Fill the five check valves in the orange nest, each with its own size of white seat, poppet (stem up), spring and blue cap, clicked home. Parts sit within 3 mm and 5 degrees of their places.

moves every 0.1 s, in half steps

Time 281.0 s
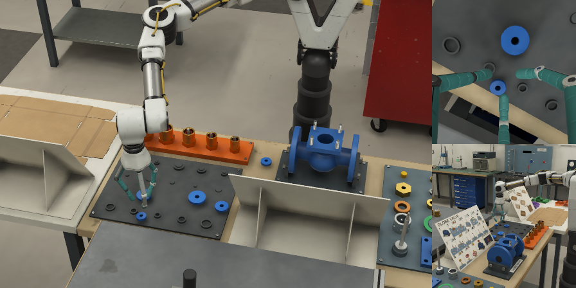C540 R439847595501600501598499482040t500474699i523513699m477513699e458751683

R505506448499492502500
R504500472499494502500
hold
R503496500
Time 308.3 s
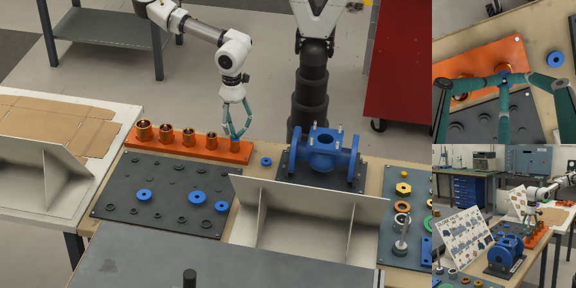C540 R509840665504600496545494411007t500491698i509505699m492505698e441752730

R502514501t500472504i518512502m476513503
R502502501t500466504i523515502m472516503
R501490506t500465504i512507500m488507500
R510478500t500488500i500499499m504498498e497484500
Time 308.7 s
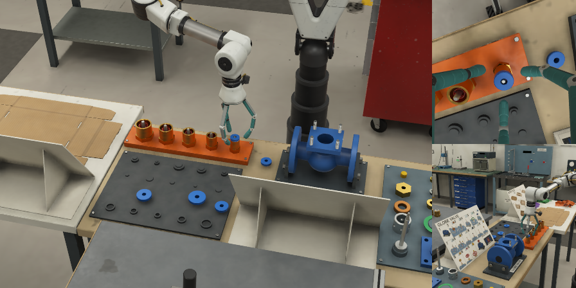C540 R509841665505600497545495411065t500457701i530519700m466519701e441752730

R526472492t500510499i495496500m509495499
R551486479499494502500t500514499i496497500
R570504468500484503500t500510499m503499500
R587520459502474504500
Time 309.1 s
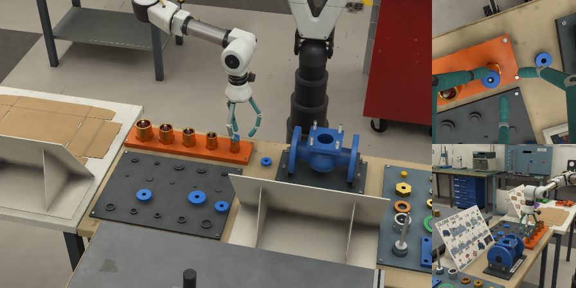C540 R516838662504600497548495412047t500469700i526515700m474514700e443752722

R594530456504468505500
R589540460502466507500
R574544466501466506500
R550544478501470506500e540522448
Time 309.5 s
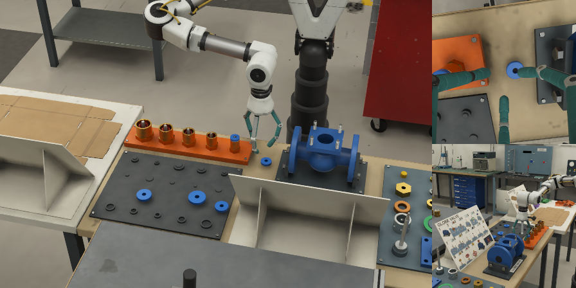C540 R531845655501600499565499424046t500471700i526515700m475515700e454757704

R529536489500476503500e525512471
R512524497
R506510499500494500500
hold
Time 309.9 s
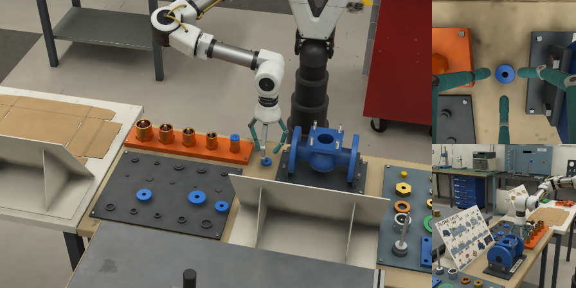C540 R534850653500600500572500431046t500471700i526515700m475515700e458759700

hold
hold
R502516501
R502532504
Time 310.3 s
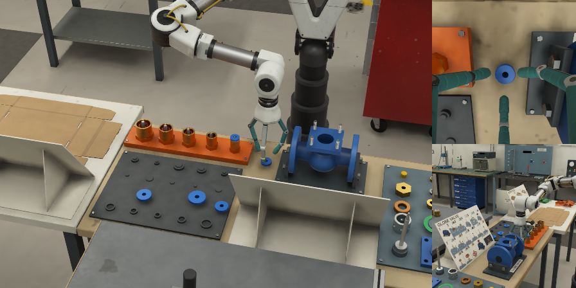C540 R534850653500600500572500431046t500471700i526515700m475515700e458759700

R502544504
R503538502
R504530501
R503520500
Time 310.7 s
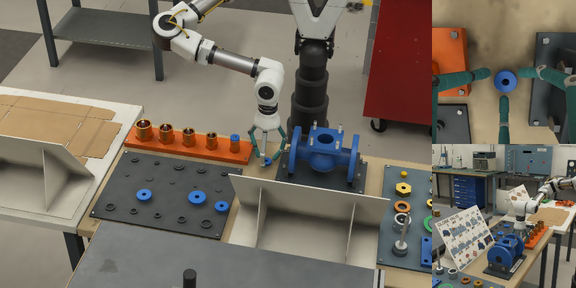C540 R534858653500600500572500431046t500471700i526515700m475515700e459763700

hold
hold
hold
Rt500503500i497498500m503498500
Rt500509500i492495500m508495500
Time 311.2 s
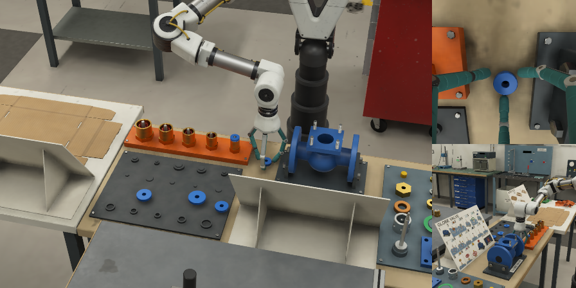C540 R534859653500600500572500431044t500472700i525514700m475514700e459764700

Rt500502499i497498499m502499499
Rt500509498i489494497m511494497
Rt500517495i478487492m522487492
Rt500527491i467481486m533481486
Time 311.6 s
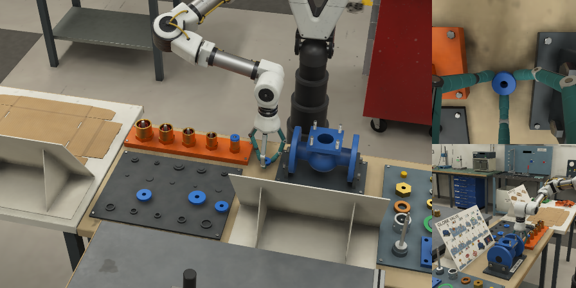C540 R534859653500600500572500431030t500478699i519510699m481511699e459764700

Rt500526490i467481485m533480485
R502492501i467482485
R502484501
R502470501t500524492m533478485
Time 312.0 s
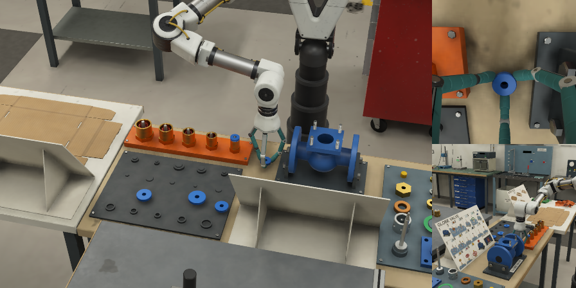C540 R534858653500600500572500431029t500480698i518511699m482512699e459763700

R502456504
R499436504
R490418507
R466410514e463444532
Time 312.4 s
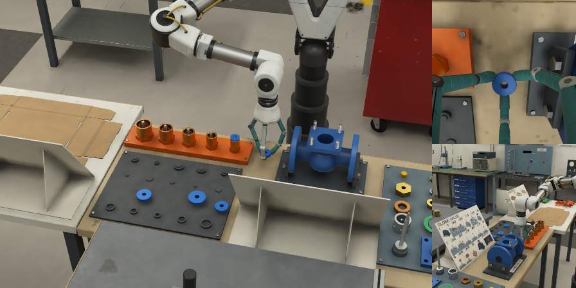C540 R533846654500600500572500431029t500480698i518511699m482512699e455756702

R441416525
R418438535
R402462543
R393478544
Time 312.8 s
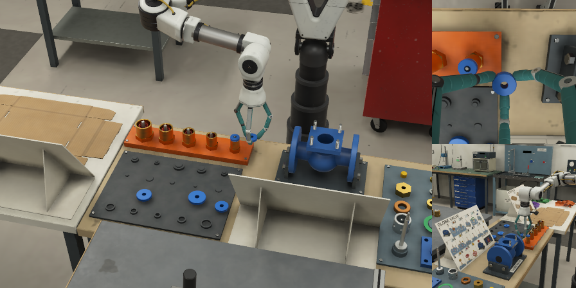C540 R520837659500600500572500431029t500480698i518511699m482512699e448751713

R390486544
R394490542
R403492541
R418496535
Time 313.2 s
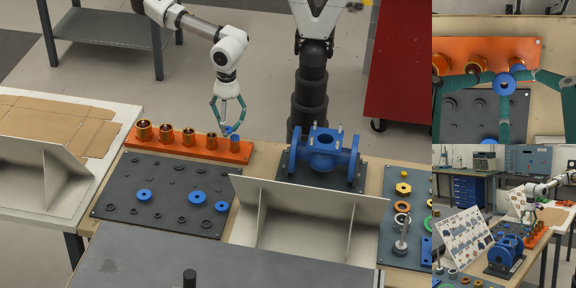C540 R501835666500600500572500431029t500480698i518511699m482512699e439748732

R432500529
R453508519i466482485m533478484e489492550
R470512512e494492531
R487508507
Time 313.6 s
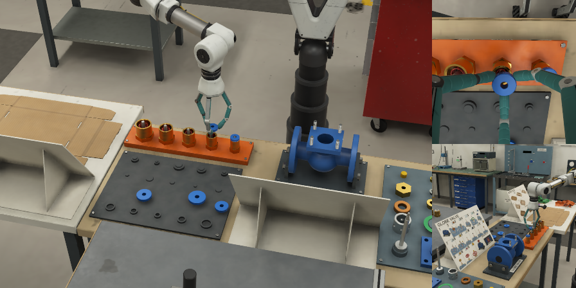C540 R491836670500600500573500431029t500480698i517511699m481511699e437746742

hold
hold
hold
R503502500500500497500
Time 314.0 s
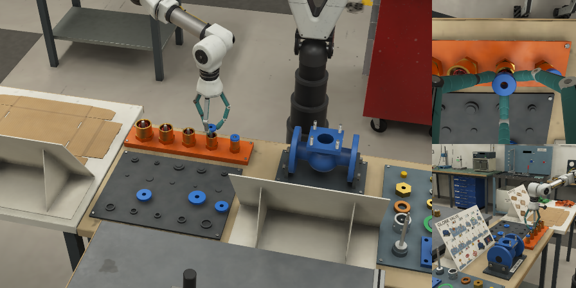C540 R490837670500600500572500431029t500480698i517511699m481511699e437746743

R503506500499500492500
R502514501
R502518501
R503518502
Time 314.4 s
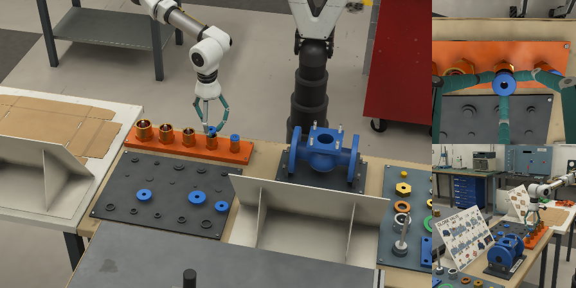C540 R490840670504600500572497431029t500480698i517511699m481511699e437746744

R504516501
R502512501500500500500
R502508501
hold
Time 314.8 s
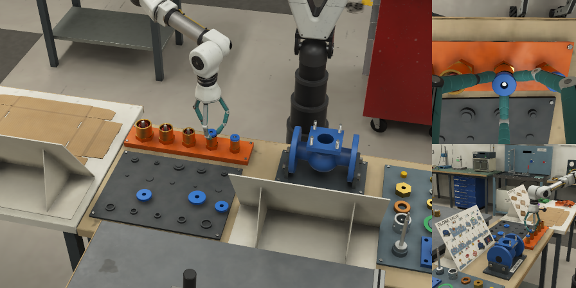C540 R490842670504600500572497431029t500480698i517511699m481511699e437747744

hold
hold
hold
hold
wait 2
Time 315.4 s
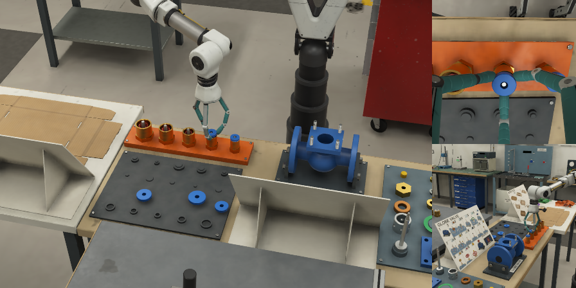C540 R490842670504600500572497431029t500480698i517511699m481511699e437747744

R503500500t500528490i462478481m540476480
R502502501t500532487i457474476m545473475
R502506501t500533487i456474475m546472474
R503508502i455475475
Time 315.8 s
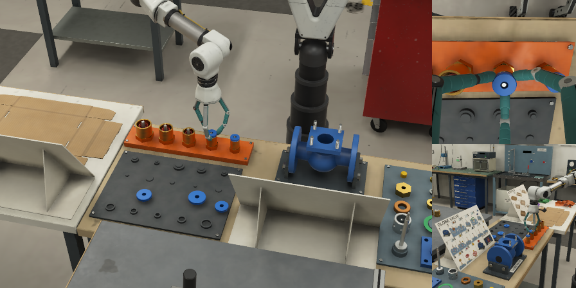C540 R490843670504600500572497431028t500480698i518510699m482512698e437748743

hold
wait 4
Rm544470474
hold
hold
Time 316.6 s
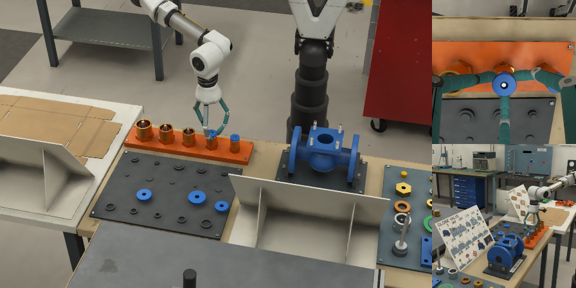C540 R490843670504600499572497431028t500480698i518510699m482512698e437748743

hold
hold
R502500501t500525491i465481483m534477483
R502496501t500509498i487493496m512492496
Rt500499500i501500500m500500501
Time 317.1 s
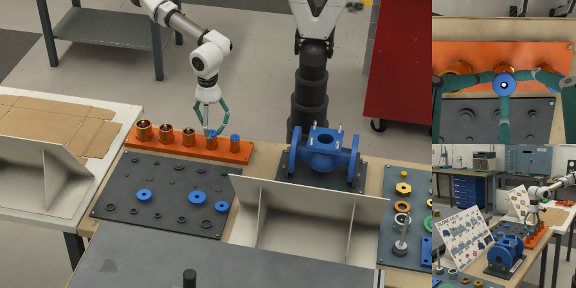C540 R490843670504600500572497431030t500479698i518511699m481512699e437748743

R503496502t500499500i501500500m499501500
R503484502t500499500i501500500m499501500
R503474502t500498500i501501500m499501500
R502474501m499500500
